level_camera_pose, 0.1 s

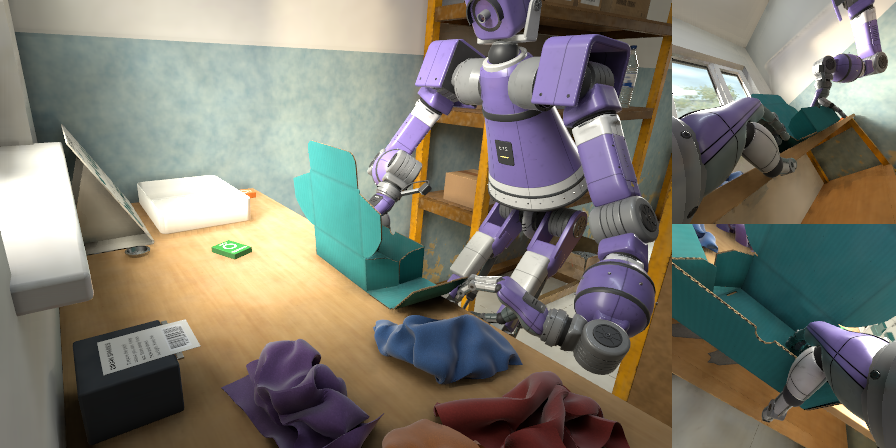R 92 405 977, -2 100 -2, -82 -3 -57, 96, tips 15 -9 123, 21 108 122, 4 114 120, -13 108 121. L 267 412 732, -72 48 50, 39 88 -27, 31, tips 15 -23 124, 21 -70 125, 4 -70 125, -12 -71 122. Base. Camera 1155, 1 33 94, 100 -2 0
R523601494498600498418497443096t500500500i500500500m500500500r500500500 L567603433428548550539588473031t500500500i500500500m500500500r500500500 B500500500

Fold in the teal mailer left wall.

R523603495501600501418502443096t500501500i500497501m501499501r500499500 L564595434430549552539587471032t500499500m500499500
